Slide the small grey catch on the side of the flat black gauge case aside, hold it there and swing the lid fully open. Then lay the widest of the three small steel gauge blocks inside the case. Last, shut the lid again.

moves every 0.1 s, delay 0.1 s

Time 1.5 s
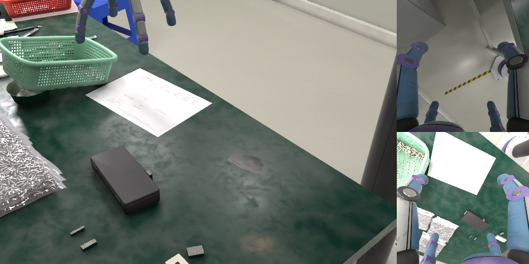C537 R457618506500600500544500410195t500390679i609500679m500609679r391500679 L585650335500600500420500560195t500610679i610500679m500390679r390500679

hold
Ri503500499r497500499
Ri513500494r487500494
Ri523500489r477500489
Ri526500486r474500486
Ri521500486r479500486
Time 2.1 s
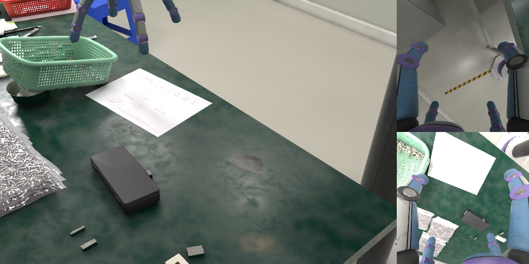C537 R457618506500600500544500410195t500390679i627500671m500609679r373500671 L585650335500600500420500560195t500610679i610500679m500390679r390500679

Ri514500489r486500489
Ri505500495r495500495
Ri505500496r495500496
Rt500501500i506500495m500499500r494500495
R499508494496499497500t500512500m500488500
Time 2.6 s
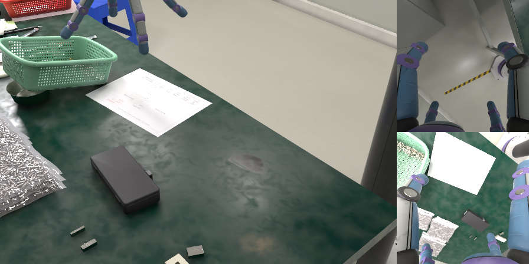C537 R457618506500600500544500410195t500390679i640500663m500609679r360500663 L585650335500600500420500560195t500610679i610500679m500390679r390500679

R497520484490497493500
R493527477486496492500t500510500m500489500
R490527474483497494500t500506499m500490499
R488524473482499497500t500505500m500489500
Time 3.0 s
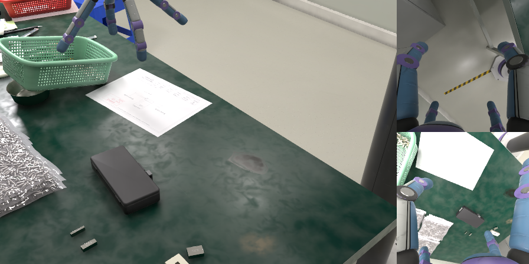C537 R456626499510598485547482413173t500403679i646500658m500596679r354500658 L585650335500600500420500560195t500610679i610500679m500390679r390500679

R486522473482500499500t500506500m500489500
R487520473482500500500t500507500m500488500
R490519476482501501500t500508500m500489500
R493517478482501502500t500508500m500489500
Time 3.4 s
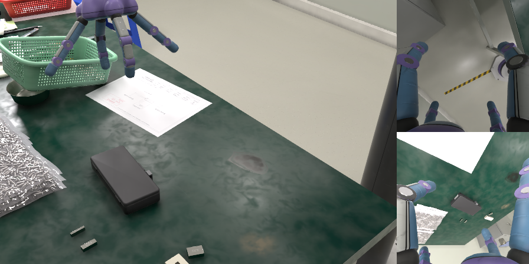C537 R452634488513592464546462420153t500411679i646500658m500583679r354500658 L585650335500600500420500560195t500610679i610500679m500390679r390500679

R498514480482501503500t500508500m500488500
R502511482482502503500t500508500m500488500
R506509486482504503500t500508500m500488500
R506507488482505503500t500508500m500488500
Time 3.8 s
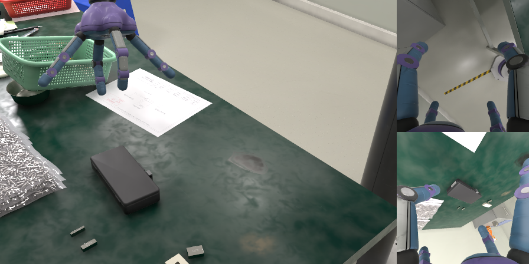C537 R451640477510579439546442433125t500422679i646500658m500567679r354500658 L585650335500600500420500560195t500610679i610500679m500390679r390500679

R507505492483507504500t500508500m500488500
R507502495484509505500t500511500m500489500
R508501500485511505500t500512500m500495500
R508501503488513505500t500512500m500496500
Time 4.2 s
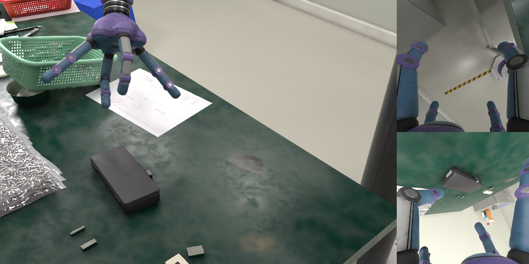C537 R453642473500565424544431442103t500432679i646500658m500555679r354500658 L585650335500600500420500560195t500610679i610500679m500390679r390500679

R510501502492513504500t500512500
R511500501495512502500t500506498i499500501m500488497r501500501
R511500499497512501500t500504500i500500499m500499500r500500499
R510499496498510500500t500502500m500502500
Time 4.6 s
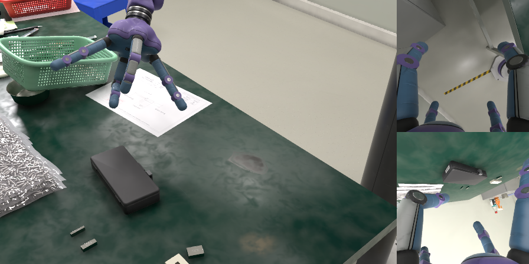C537 R456642474480554418536427443080t500447678i646500658m500546678r354500658 L585650335500600500420500560195t500610679i610500679m500390679r390500679

R511498491499508500500
R509498488500508500500i503500497r497500497
R506497487501508500500i503500497r497500497
R504497484502509499500i503500497r497500497
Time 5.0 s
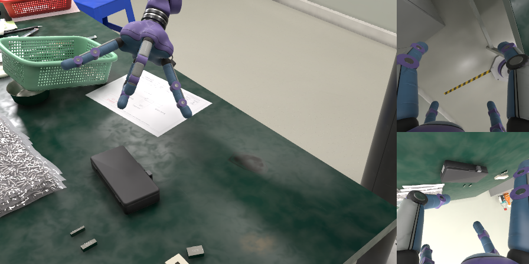C537 R460641471471554421529426439083t500448679i641500662m500551679r359500662 L585650335500600500420500560195t500610679i610500679m500390679r390500679

R504498482505509499500
R505500482507507498500i503500497r497500497
R506503482509505497500i506500495r494500495
R509506481511503496500
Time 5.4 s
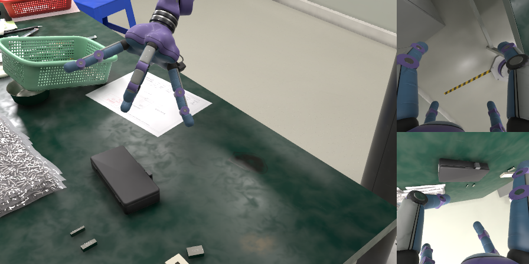C537 R461641464463559428520430431083t500449679i639500663m500551679r361500663 L585650335500600500420500560195t500610679i610500679m500390679r390500679

R511508481513500495500i507500493r493500493
R511510481514498495500i503500497r497500497
R510513480516496494500i502500498r498500498
R509516480517495494500
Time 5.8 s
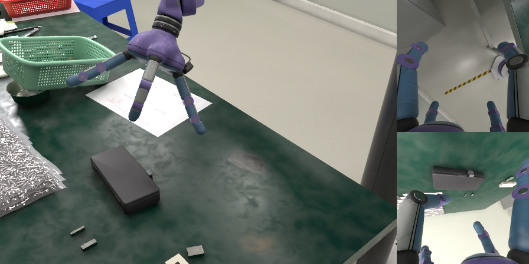C537 R466644456468573440516442420083t500449679i643500660m500551679r357500660 L585650335500600500420500560195t500610679i610500679m500390679r390500679

R506518480517494494500i505500496r495500496
R504520482518495494500
R504521483518495494500i502500498r498500498
R506521483518495494500
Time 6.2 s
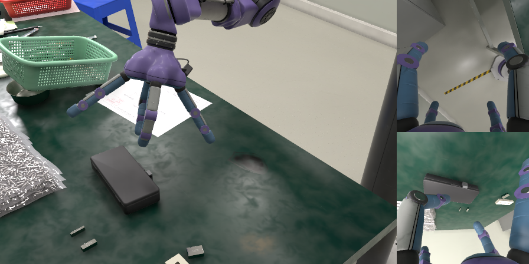C537 R470652448479588458520461410083t500449679i646500658m500551679r354500658 L585650335500600500420500560195t500610679i610500679m500390679r390500679

R507518485516495495500
R508514488514496496500
R507510492511496497500
R505507494508497498500
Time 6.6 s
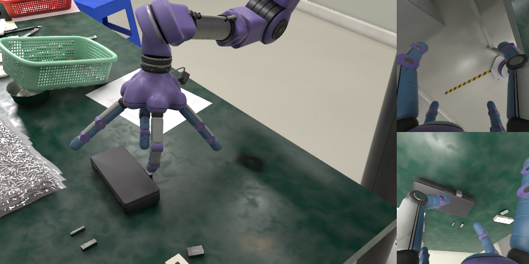C537 R473659442489597477525481405083t500449679i647500657m500551679r353500657 L585650335500600500420500560195t500610679i610500679m500390679r390500679

R503504496505499499500
hold
hold
R500500501500500500500
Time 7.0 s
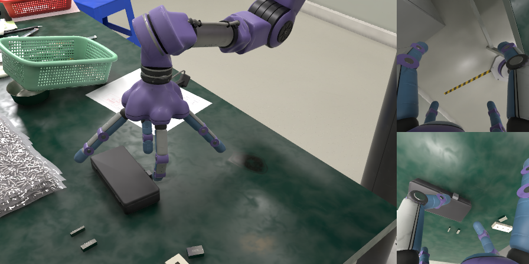C537 R475661440492599485528488405083t500449679i647500657m500551679r353500657 L585650335500600500420500560195t500610679i610500679m500390679r390500679

hold
R500504500
R499516500
R499526499
R500528499500499500500
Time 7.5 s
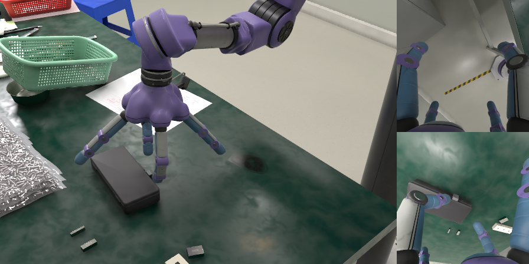C537 R475664440492599485528488405083t500449679i647500657m500551679r353500657 L585650335500600500420500560195t500610679i610500679m500390679r390500679

R499524499
R497518498500500500500
R495512497t500504500m500496500
R497506496
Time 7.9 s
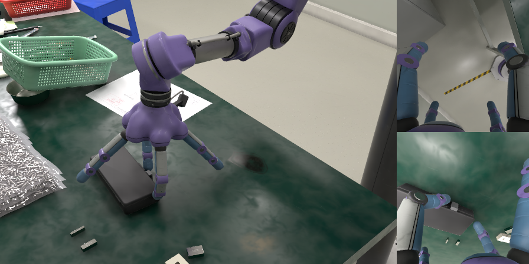C537 R474674440493599485528488405083t500449679i647500657m500551679r353500657 L585650335500600500420500560195t500610679i610500679m500390679r390500679

R499502497t500504500m500496500
R500500497t500504500m500496500
R501501498t500505500m500496500
R501501498t500505500m500496500
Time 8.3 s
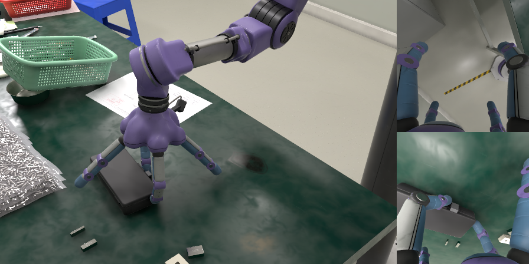C537 R473676438493599485528488405074t500453679i647500657m500547679r353500657 L585650335500600500420500560195t500610679i610500679m500390679r390500679

R501501498t500499500m500495500
R501501497t500503499i498500501m500496499r502500501
R500501497t500508497i494500505m500491496r506500505
R500501497t500514495i492500506m500486494r508500506
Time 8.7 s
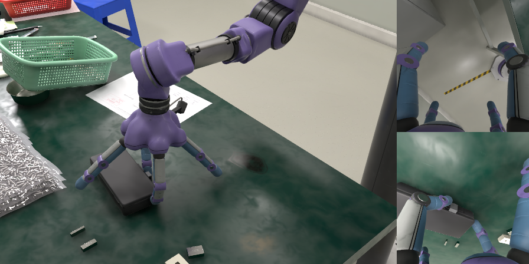C537 R474676437492599485528488405069t500454679i646500658m500543679r354500658 L585650335500600500420500560195t500610679i610500679m500390679r390500679

Rt500512496i492500506m500487495r508500506
Ri492500506m501487496r508500506
R500500500t500506499i492500506r508500505
R500500500t500506498i492500505r508500505
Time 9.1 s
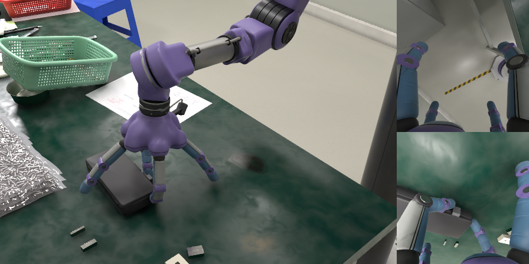C537 R474677436493599485528488405052t500463676i636500665m500535675r364500665 L585650335500600500420500560195t500610679i610500679m500390679r390500679

Rt500506498i492500505m500493498r508500505
Rt500506498i492500505r507500504
Rt500504499i495500503m500495499r504500502
Rt500501500i502500499m500499500r498500499
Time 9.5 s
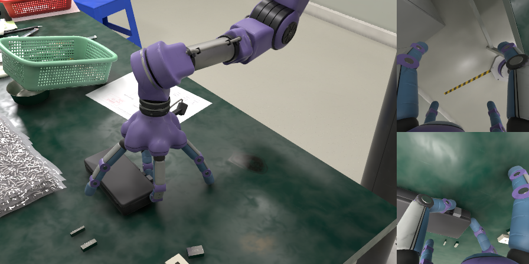C537 R474677436492599485528488405048t500465676i627500671m500533675r373500671 L585650335500600500420500560195t500610679i610500679m500390679r390500679

Rt500498500i505500497m500501500r495500497
Rt500496500m500503500
Rm500504499
hold
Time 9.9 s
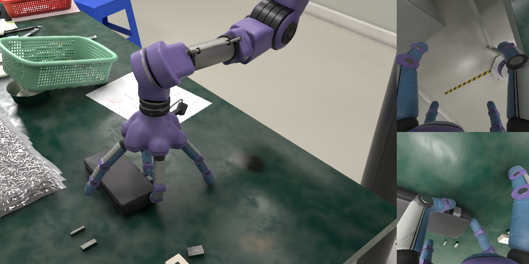C537 R474677436492599485528488405052t500463677i629500670m500534676r371500669 L585650335500600500420500560195t500610679i610500679m500390679r390500679

Rt500499500m500502500
Rt500498500i505500497m500503501r495500497
hold
Rt500496501i509500493m500505502r492500495
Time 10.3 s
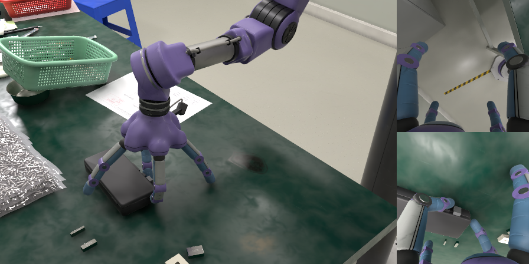C537 R474677436492599485528488405058t500460677i632500668m500538676r367500667 L585650335500600500420500560195t500610679i610500679m500390679r390500679

Rt500496502i510500493m500505503r492500494
Rt500496502i509500493m500505502r492500494
Ri506500495r493500495
Ri502500498r495500496
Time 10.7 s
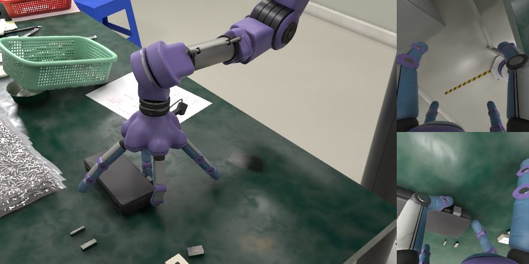C537 R474677436492599485528488405068t500456679i643500660m500544678r358500661 L585650335500600500420500560195t500610679i610500679m500390679r390500679

R499498498i505500496
R499495497500500501500i505500496m500501500
R499493498498500503500r496500496
R500492500496500505500r495500496
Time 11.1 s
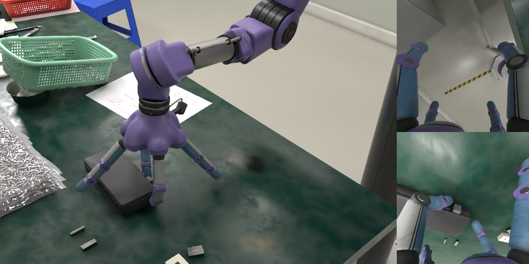C537 R474675436491598485528488405070t500455679i645500658m500545678r358500661 L585650335500600500420500560195t500610679i610500679m500390679r390500679

R501490501495500507500i501500499
R500488500494500508500
R499486499493500509500i502500498r499500499
R497484498493500510500
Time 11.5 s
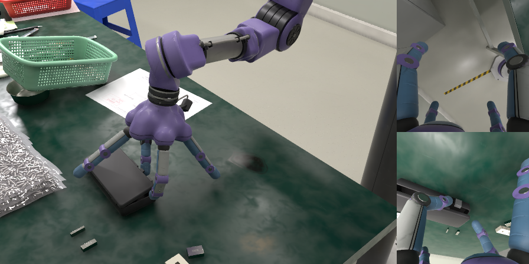C537 R473671435481595477530483406071t500455679i644500659m500545678r354500657 L585650335500600500420500560195t500610679i610500679m500390679r390500679

R495482496494500509500t500499500
R492481494495500508500
R489480492496500506500
R487480490497500504500
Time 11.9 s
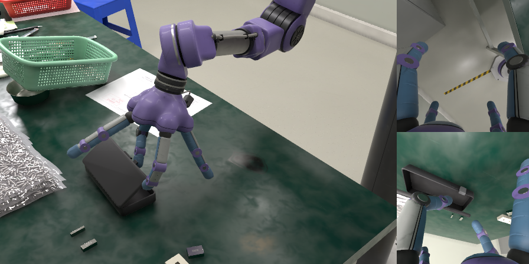C537 R470662433469590469532479408072t500454679i644500659m500545678r354500657 L585650335500600500420500560195t500610679i610500679m500390679r390500679

R483480488
R482483487t500501500
R480487486
R479491485
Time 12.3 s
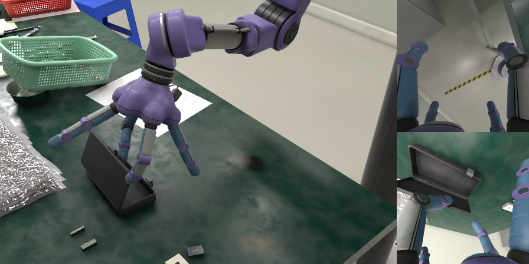C537 R463654428467589467533478408072t500454679i644500659m500545678r354500657 L585650335500600500420500560195t500610679i610500679m500390679r390500679

R478494484t500501500
R479497485
R481500487
R484502489
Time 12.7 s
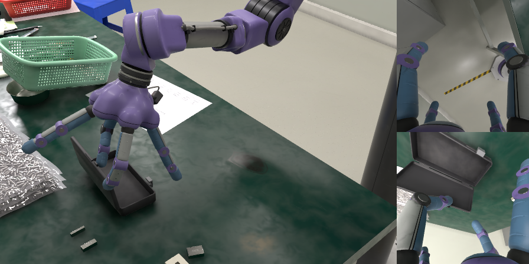C537 R454652421468589467533478408071t500455679i644500659m500545678r354500657 L585650335500600500420500560195t500610679i610500679m500390679r390500679

R488504491
R492503493
R496502497
R500498500t500499500
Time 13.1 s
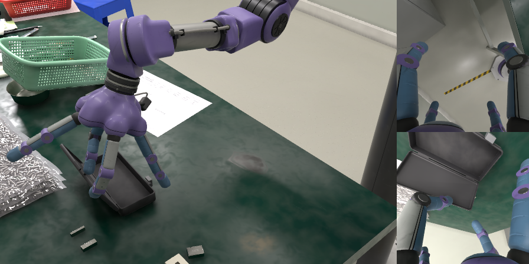C537 R449654417467589467533478408071t500455679i644500659m500545678r354500657 L585650335500600500420500560195t500610679i610500679m500390679r390500679

R506489504
R510482507
R507486505
hold
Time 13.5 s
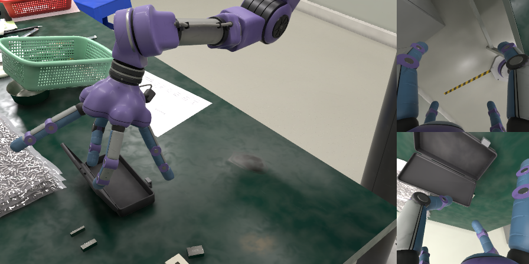C537 R452649419467588467533478408072t500454679i644500659m500545678r354500657 L585650335500600500420500560195t500610679i610500679m500390679r390500679

hold
hold
Rm500501501
Rt500490503m500511503
Rt500472506m500532506
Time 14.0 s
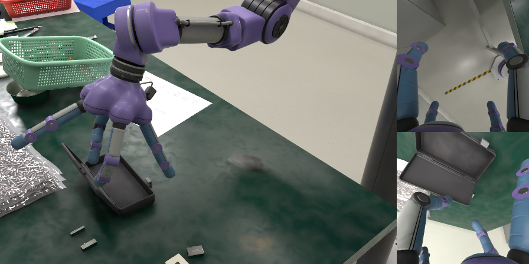C537 R452648419467588467533478408072t500454679i644500659m500545679r354500657 L585650335500600500420500560195t500610679i610500679m500390679r390500679

Rt500452503m500549502
Rt500449497m500551497
Rt500468495m500535495
Rt500483495m500517496
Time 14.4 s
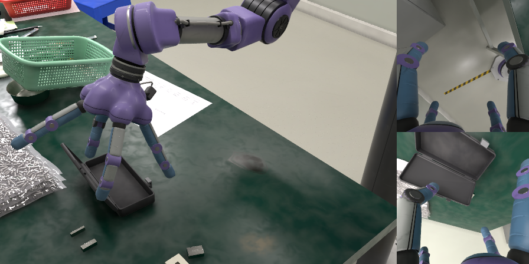C537 R452648419467589467533478408167t500406683i644500659m500592683r354500657 L585650335500600500420500560195t500610679i610500679m500390679r390500679

Rt500493498
hold
hold
R508500496501499498500t500510500i502500498m500493499
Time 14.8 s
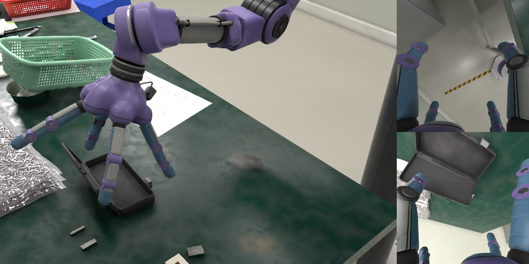C537 R452648419467589467533478408195t500389679i644500659m500609679r354500657 L585650335500600500420500560195t500610679i610500679m500390679r390500679

R516500492503498497500t500514500m500488500
R519499489504498496500t500512500m500489500
R519499488504498495500t500508500m500489500
R520500488504498495500t500506500m500489500
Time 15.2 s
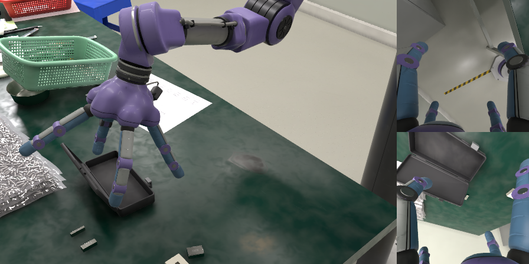C537 R457648417471591470534480408177t500402679i643500660m500598679r354500657 L585650335500600500420500560195t500610679i610500679m500390679r390500679

R521501488504498495500t500505500m500489500
R521499487504498495500t500506500m500489500
R522499487505498495500t500507500m500489500
R524500487505498494500t500508500m500489500
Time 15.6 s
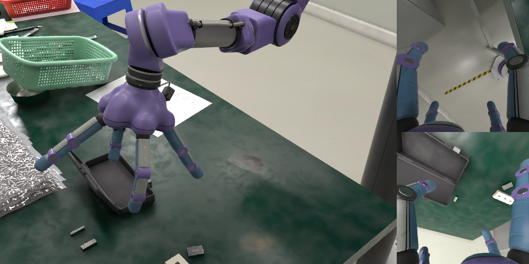C537 R466648412479594474535483408156t500409679i643500660m500585679r354500657 L585650335500600500420500560195t500610679i610500679m500390679r390500679

R525500485505497494500t500508500m500489500
R531502482507496492500t500508500m500489500
R537505479508496491500t500508500m500488500
R534512480507497492500t500508500m500488500
